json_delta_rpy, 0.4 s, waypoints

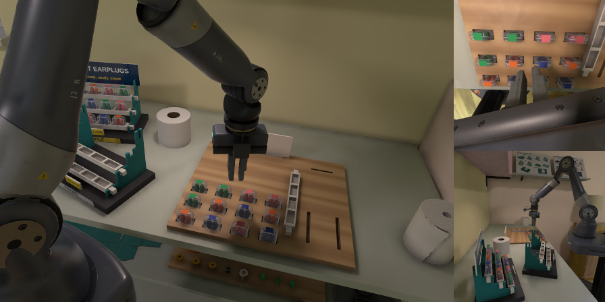R 456 -126 867, 0 0 -100, 58 -82 0, 11. Base. Camera -40 -365 1320, 72 39 -58, 50 -86 5

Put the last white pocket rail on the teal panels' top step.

{"arm": {"position": {"x": 38.9, "y": -140.3, "z": -41.8}, "rotation": {"roll": -0.1, "pitch": -0.4, "yaw": -18.8}}}
